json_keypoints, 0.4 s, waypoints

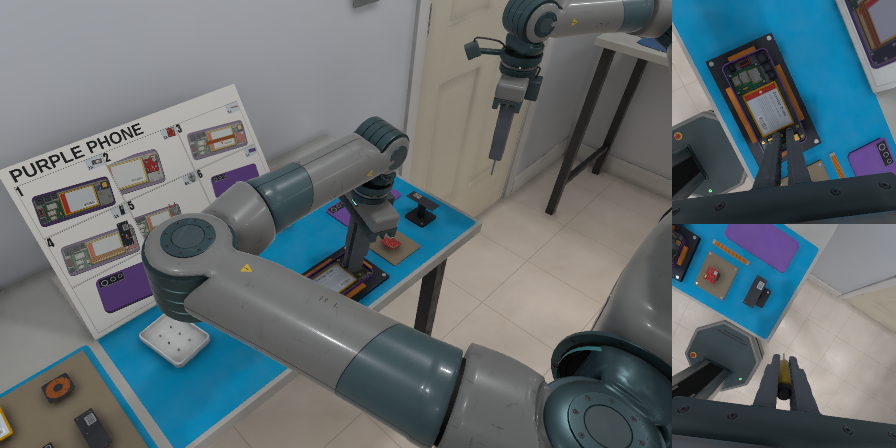R 460 -287 1000, 0 0 -100, 36 -93 0, 14. L 528 49 877, 11 7 -99, 95 -31 8, 9. Base. Camera 83 537 1545, 53 -53 -66, -70 -71 0
{"right": {"points": [460.1, -286.7, 1120.1, 454.1, -271.1, 1000.0, 466.5, -302.8, 1000.1]}, "left": {"points": [514.9, 40.2, 995.8, 541.8, 44.5, 878.1, 514.7, 53.3, 875.7]}, "base": [0.0, 0.0, 0.000]}

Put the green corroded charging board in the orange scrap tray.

{"right": {"points": [460.3, -286.8, 1120.0, 456.8, -277.7, 1000.0, 464.1, -296.4, 1000.1]}, "left": {"points": [514.6, 39.2, 998.0, 540.2, 45.9, 880.2, 514.4, 51.6, 877.9]}, "base": [0.0, -0.1, 0.000]}
